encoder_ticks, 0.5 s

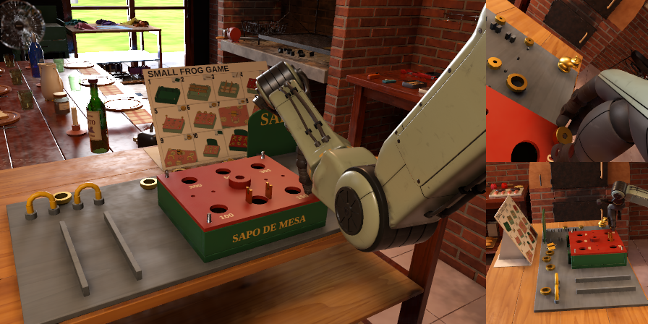R joints -2 28 80 -38 -100 74, 678 -99 112, 0 0 -100, 15 -99 0, 23, tips 19 33 149, 31 75 149, 8 75 150, -13 50 68. Torso joints 830. Base. Camera -85 308 522, 88 -27 -39, -28 -96 3
2024,2366,2956,1620,906,2890,23,19,33,149,31,75,149,8,75,150,-13,50,68,830,0,0,2048

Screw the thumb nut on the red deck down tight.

2101,2251,3138,1828,1120,2390,30,18,30,149,31,80,149,8,80,150,-13,50,70,830,0,0,2048
